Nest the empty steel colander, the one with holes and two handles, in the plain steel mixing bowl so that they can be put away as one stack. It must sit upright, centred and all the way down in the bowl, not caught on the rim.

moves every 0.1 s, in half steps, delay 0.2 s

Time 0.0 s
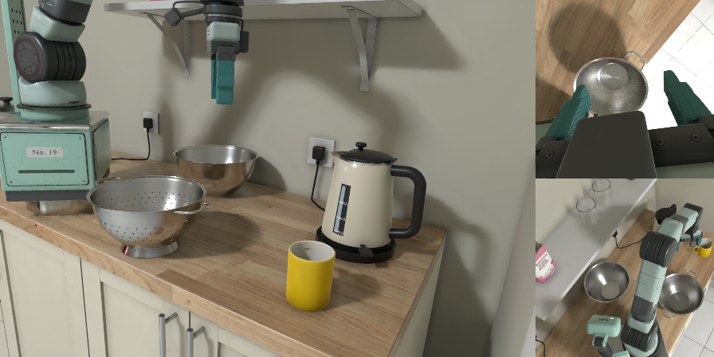C516 R479518435500600500523500403094e414426472

hold
R488504497503504499500
R471510491505510498500
R445522481510518498500
R420534472516526499500
R409546469519530498500
R404552465521532497500
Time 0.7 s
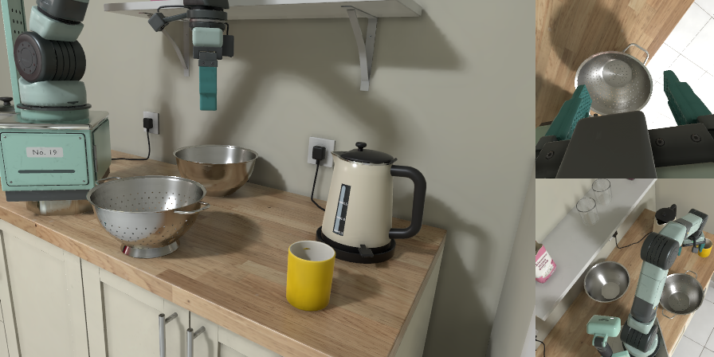C516 R471521433501600505514505401094e411425471

R411558468521532497500
R412562466519534498500
R418566469519532498500
R419568469519532498500
R420578472521534498500
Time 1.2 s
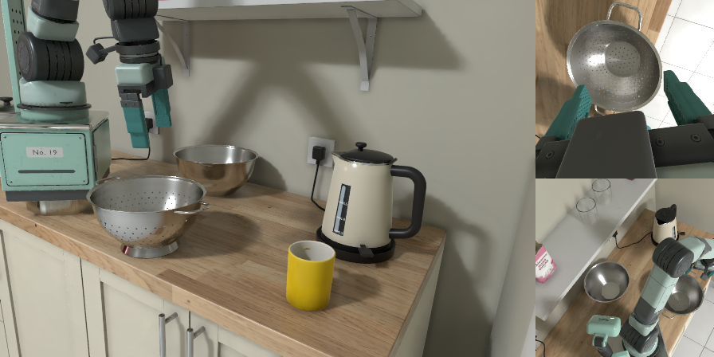C516 R447535425508597521486522404094e404425461

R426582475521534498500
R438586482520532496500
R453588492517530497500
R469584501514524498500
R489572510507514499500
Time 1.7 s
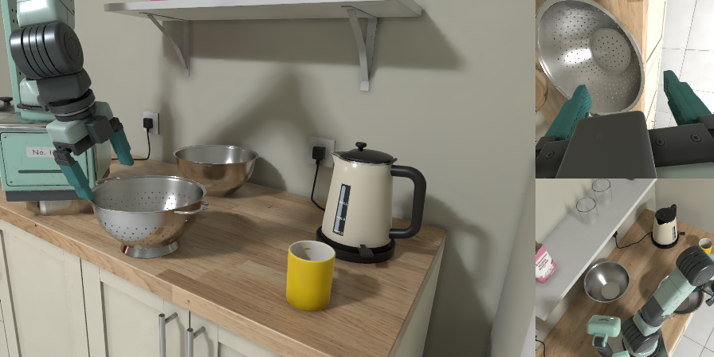C516 R429556419520592535460540417094e401434443

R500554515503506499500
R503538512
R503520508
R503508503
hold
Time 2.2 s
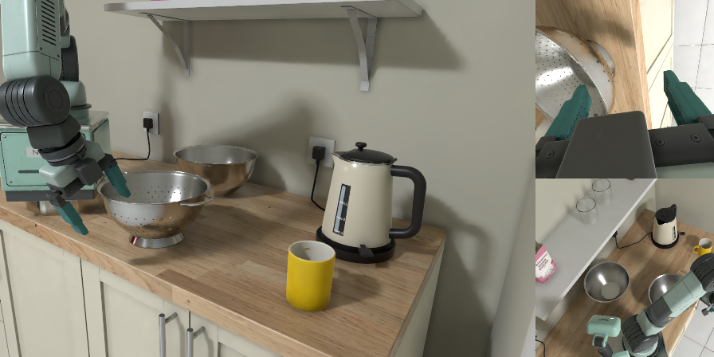C516 R427572421524590537453544424094e401445430

hold
R499498502
R499492513
R498488528500502500500
R498492547
R497500558500502500500
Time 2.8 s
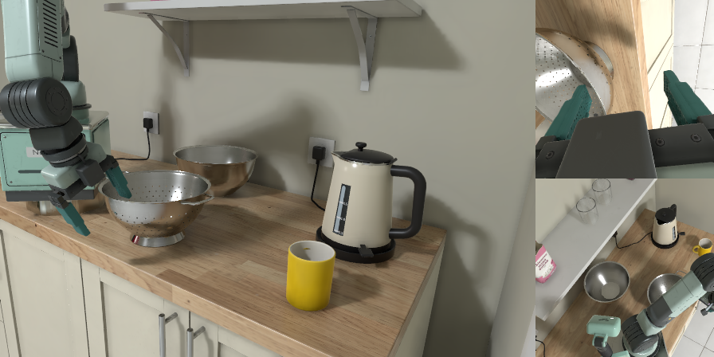C516 R427571422524590537453544424094e401444431

R499506550
R501508531
R503506517
hold
hold
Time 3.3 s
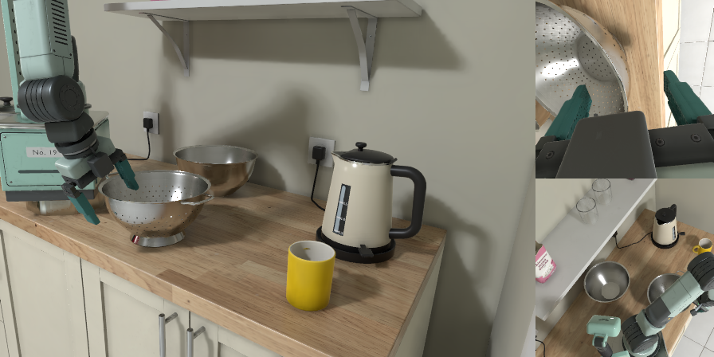C516 R427571434524590537452544424094e400441433

hold
R498500499500500500460
R500500500500500500460
R500500500500500500460
hold
R500500500500500500460
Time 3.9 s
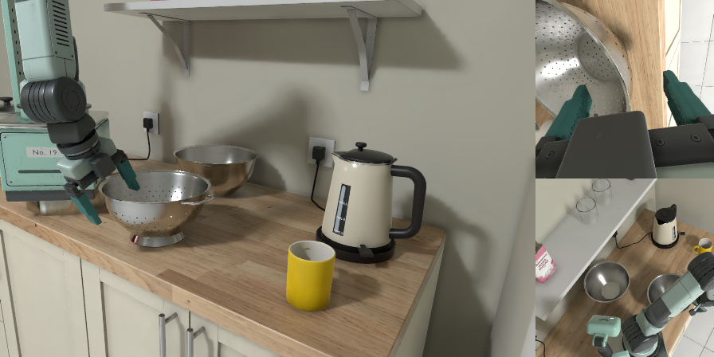C516 R427572434524590537452544424086e400441433

R500500500500500500460
R500500500500500500460
R500500500500500500460
R500500500500500500464
hold
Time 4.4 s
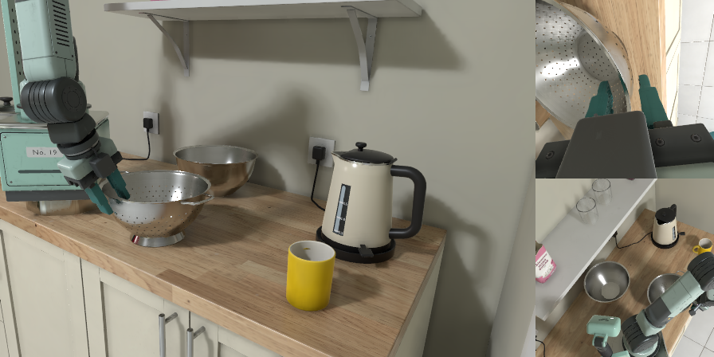C516 R427572434524590537452544424028e400441433

hold
hold
R500492500
R500482500
R501458503
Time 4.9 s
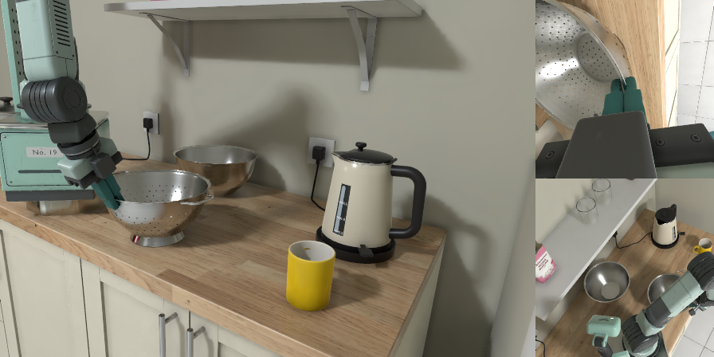C516 R427572434524590536452543424006e400441434

R502432505
R505408513
R506398520
R506410525
R506432525
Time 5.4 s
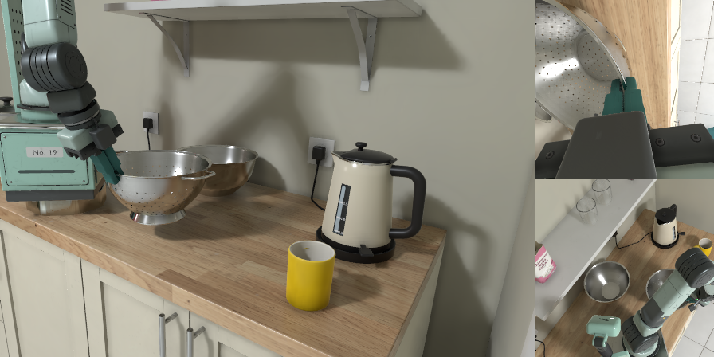C516 R427557436523590536452543424006e398432444

R505460518
R503482508
R501494503
hold
hold
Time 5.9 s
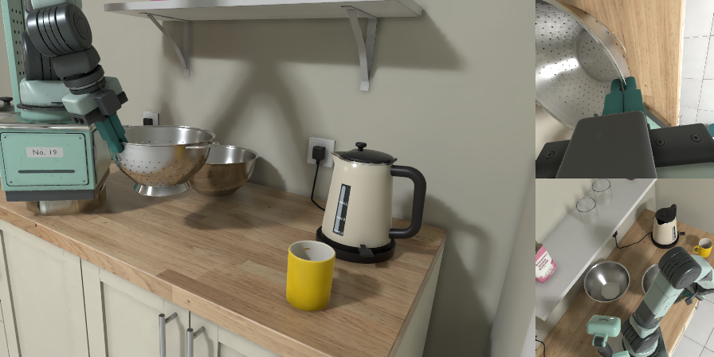C516 R428544440523590536452543424006e393422457

R505490509
R508478521503496499500
R517466545503492499500
R526460567503490499500
R534462588501488498500
R537468596500486500500
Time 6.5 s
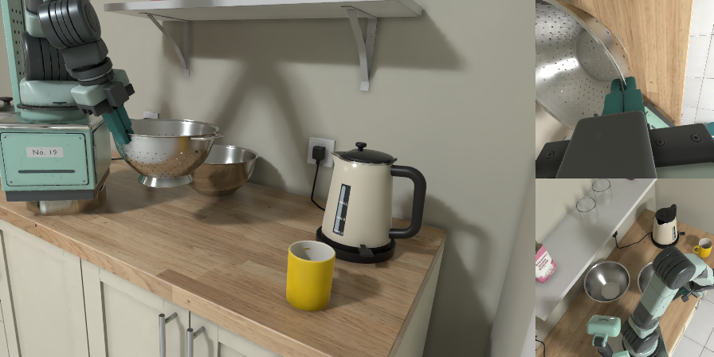C516 R431540447522590537454543422006e392420462

R538474603500484500500
R540480604502486501500
R539486606503486499500
R539490606503486499500
R540494609503484499500
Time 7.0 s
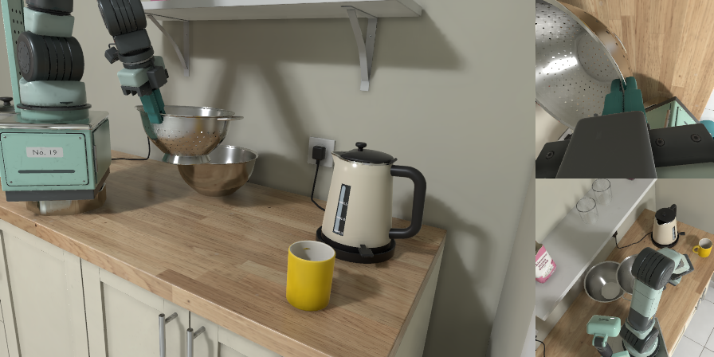C516 R442533475516591537464540416006e389415479

R541496607503486499500
R541500607503486499500
R540504604503486499500
R538508599503486499500
R533512590504488500500
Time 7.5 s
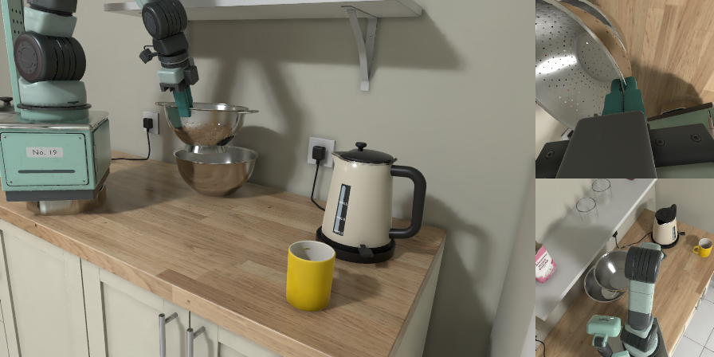C516 R451533499512592538474540412006e393415484

R526512563504490500500
R517512539
R509506515
hold
R502498501
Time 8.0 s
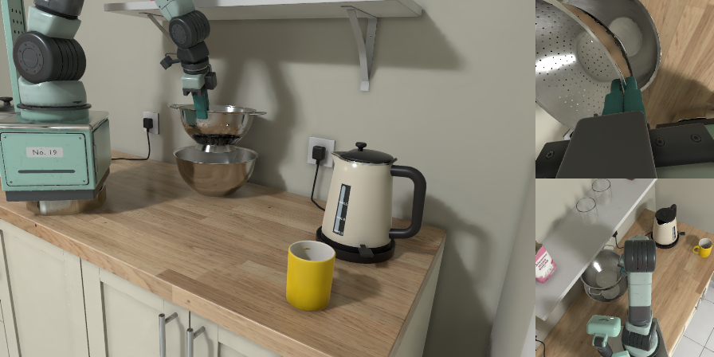C516 R457537517508592539481540410006e402418487

hold
R500500500
R500510500
R499526502
R499552502
R499570502
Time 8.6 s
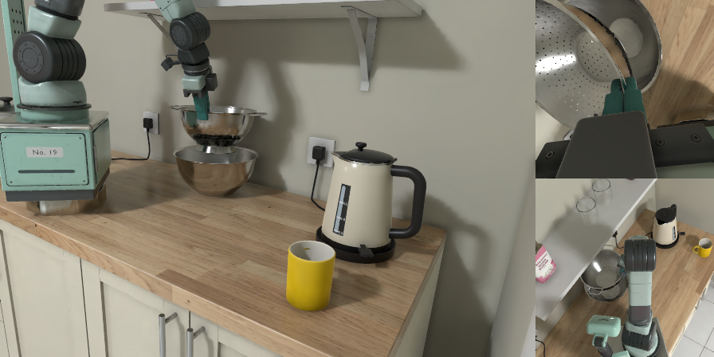C516 R458538517509592539481540410006e404419486

R500582500
R500580500
R500572500
R500558500
R500540500
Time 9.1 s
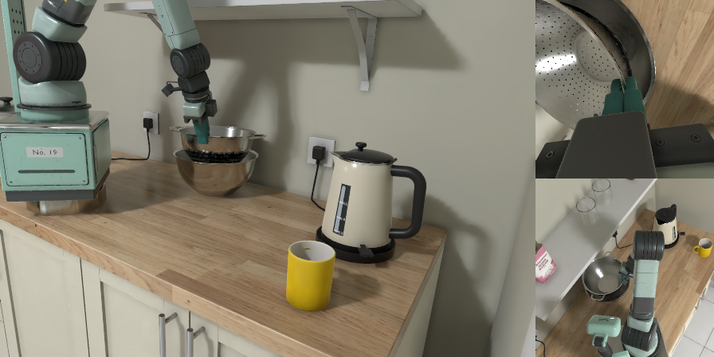C516 R458556517509592539481540410006e420428479

R500530500
R500520500
R502512501
R502504501
hold
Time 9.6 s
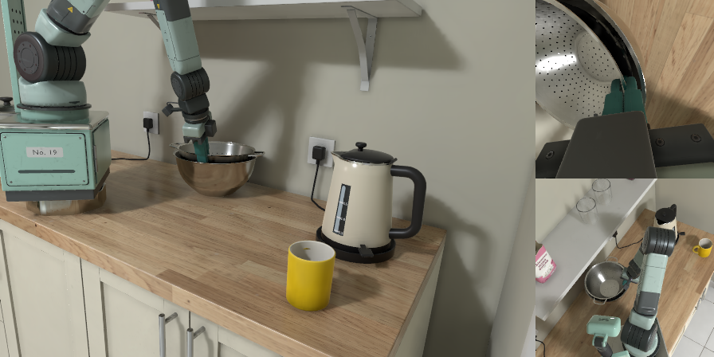C516 R457567517508592539481540410006e430438471

hold
R500498504500498500510
R502498505500498500511
R502498505
hold
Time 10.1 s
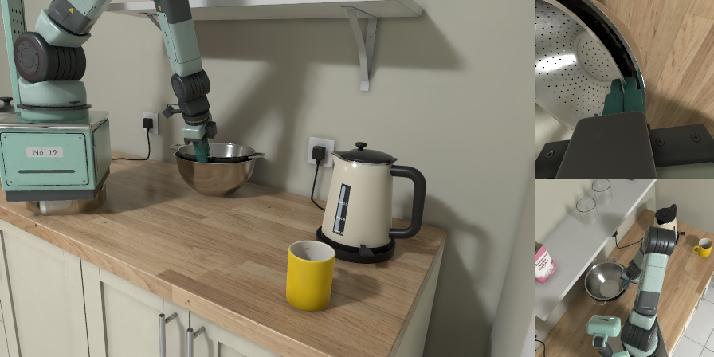C516 R458568517508592539482539410007e430439471

R500500500
R499498497
R498490495
R498478490
R497462483
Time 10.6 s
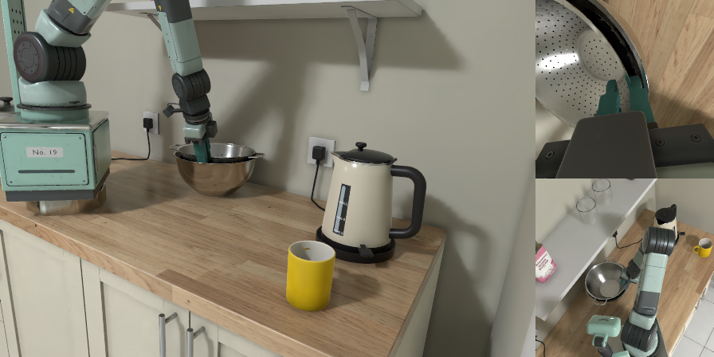C516 R458567518508592539482540410017e430439471

R495446478
R495430469
R494420466500500500540
R492420465499500502540
R492428470499500502540
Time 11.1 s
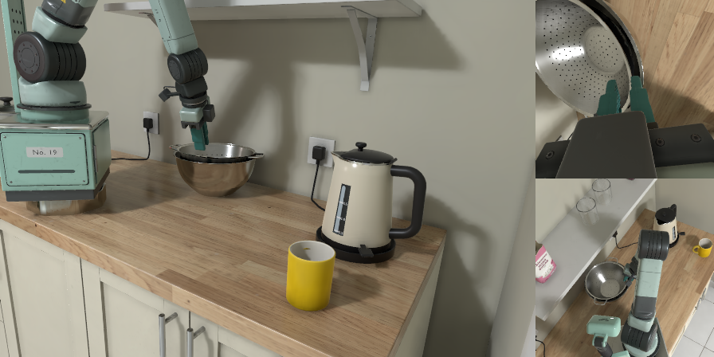C516 R457554512508592539482540410017e420429476

R496446476500500500540
R498466486500500500540
R499484493500500500540
R501496498500500500528
hold
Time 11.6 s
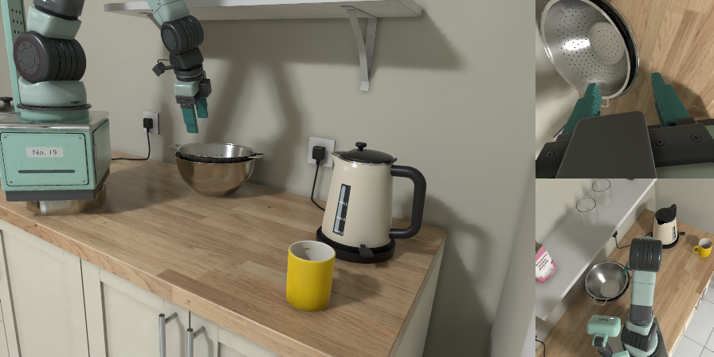C516 R455539506508592539482540410080e403419482

R500500500
hold
hold
hold
hold
